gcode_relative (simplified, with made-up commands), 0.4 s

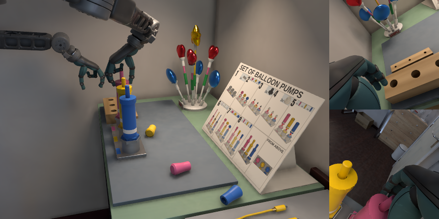R 403 119 973, 0 0 -100, -100 -1 0, 45, tips 15 17 124, 24 78 125, 6 76 125, -10 40 63. L 297 354 895, -1 0 -100, -98 -18 1, 61, tips 15 -9 125, 23 -84 126, 6 -85 126, -10 -40 66. Base. Camera 280 -912 1285, 25 89 -38, 96 -27 -1

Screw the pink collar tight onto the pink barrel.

T1 G91 G1 X0.4 Y1.3 Z-1.1 A0.4 B0.1 C-34.6 S29.7
T1 M100 (thumb) -0.2 2.0 -1.0
T1 M100 (index) 0.5 -2.6 -1.0
T1 M100 (middle) 0.0 -2.6 -1.1
T1 M100 (ring) 0.0 0.1 -3.3
